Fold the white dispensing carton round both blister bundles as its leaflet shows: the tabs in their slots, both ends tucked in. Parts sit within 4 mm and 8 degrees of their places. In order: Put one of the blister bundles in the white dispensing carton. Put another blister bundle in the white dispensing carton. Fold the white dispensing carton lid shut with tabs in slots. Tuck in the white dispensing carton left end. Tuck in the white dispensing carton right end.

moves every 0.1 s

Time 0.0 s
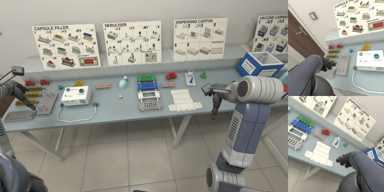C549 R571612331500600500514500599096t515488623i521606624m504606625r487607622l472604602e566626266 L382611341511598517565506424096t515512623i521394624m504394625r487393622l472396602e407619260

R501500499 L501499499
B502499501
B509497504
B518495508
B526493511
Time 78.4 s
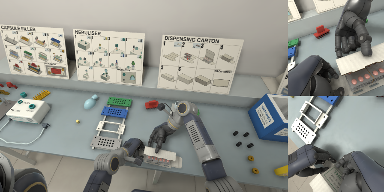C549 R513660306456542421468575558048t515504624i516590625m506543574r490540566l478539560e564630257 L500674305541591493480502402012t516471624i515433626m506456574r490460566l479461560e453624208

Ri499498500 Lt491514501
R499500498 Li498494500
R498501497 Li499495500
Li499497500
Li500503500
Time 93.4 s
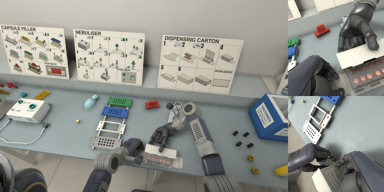C549 R516661307451525417453572550052t515501625i515592625m506543574r490540566l479539559e563630260 L500674305540591492480500402012t516472625i515434626m506456574r490460566l479461560e454624209

hold
Ri500497501 Lt494502500i499500500
R500499500497501498500t500502500i500497501
R499497500494503495500
R499498500498502497500t500501500
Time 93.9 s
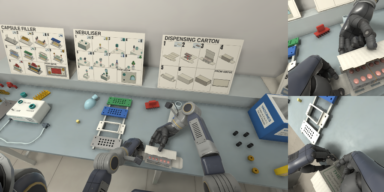C549 R516660307449524417457576548049t515503624i515591626m506543574r490540566l479539559e563629260 L500674305540591492480500402012t516472625i515434626m506456574r490460566l479461560e454624209

R501501499504498502500
R502503498508496504500t500499500 Lt494501500
R502502498509497505500
R501502497510497503500t500500501
R501502496512498501500t499500501i500499500 Li500500499
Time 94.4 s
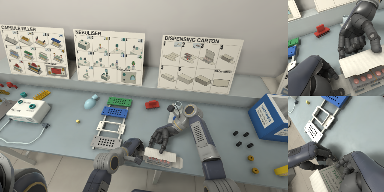C549 R516661306452533419450566556051t516501624i515590626m506543574r490540566l479539559e563631257 L500674305540591492480500402012t516472625i515434626m506456574r490460566l479461560e454624209

R500502495518499498500 Lt494501499
R499502493524500495500t497502500i499500500
R499501494519500495500t496502500
R500501497508500498500t496503500i500501500 Li500499501
R500501500502500500500t495503500i500501500 Lt494502501
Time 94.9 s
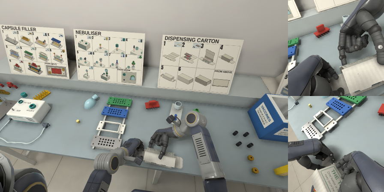C549 R516662304455559432454549574051t517501625i515590626m506543574r490540566l479539559e560634245 L500674305540591492480500402012t516472624i515435625m506456574r490460566l479461560e454624209

hold
Rt495503500
hold
Rt495503500
R501502501502500500500 Li499498501
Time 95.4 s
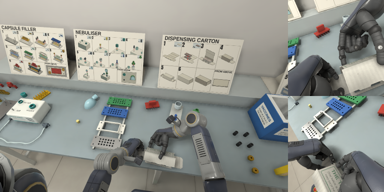C549 R516662304455559433454549574051t516501625i515591626m506543574r490540566l479539559e560634245 L500674305540591492480500402011t516472624i515435625m506456574r490460566l479461560e454624209

R501503498509500499500t495504499i501501499
R500504496516500498500
R500505495520501498500
R500505495521502498500t494503500
R500506495521502498500 Li499497500
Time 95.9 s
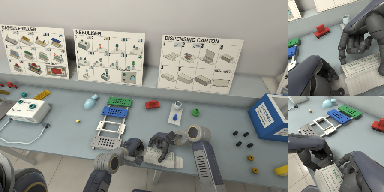C549 R515665302457579457457524587051t515502624i515593625m506543574r490540566l479539559e556635230 L500674305540591493480501402011t516472624i515436626m506456574r490460566l479461560e454624209

R500506496519501499500i500499501 Lt493502501i499496500
R501504499512501499500
R501503501i500498501
Ri500497501 Li500498500
hold
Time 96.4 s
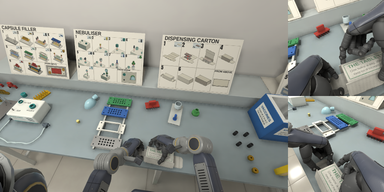C549 R516666302458586470459512590051t514503624i515593625m506543574r490540566l479539559e553634219 L500674305540591492480500402012t515471625i515433626m506456574r490460566l479461560e454624209

Rt497502500i500496500
Ri500496500 Li500501500
R501502500501499500500 Lt494504500i500502500
R500503499506499500500
R500504498510499499500t497502500i500496501
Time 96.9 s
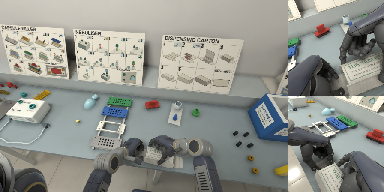C549 R515667301458587475458506591051t514502624i515593625m506543574r490540566l479539559e552633217 L500674305540591492480500402012t516472624i515434626m506456574r490460566l479461560e454624209

R501503498510500499500t498502500
R501503499508500499500i501495501
hold
hold
hold
R501501502501498500500t497502500
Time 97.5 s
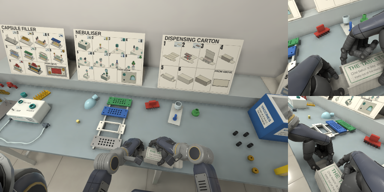C549 R516668301460590483459499591051t515502624i515592626m506543574r490540566l479539559e550631211 L500674305540591492480500402012t516472624i515434626m506456574r490460566l479461560e454624209

R501501502501497500500i500495500
R501501502501497500500 Li500501500
hold
R501501501i501495500
Rt495502500
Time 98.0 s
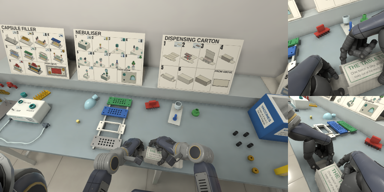C549 R516668302460590483456497590051t516502624i514592625m506543574r490540566l479539559e551632212 L500674305540591492480501402012t516472624i515434626m506456574r490460566l479461560e454624209

Lt493503500
R501501500502499498500i501495501
R501501500505499497500 Li499501499
R500501500506499495500t494503500
R500501499506499493500
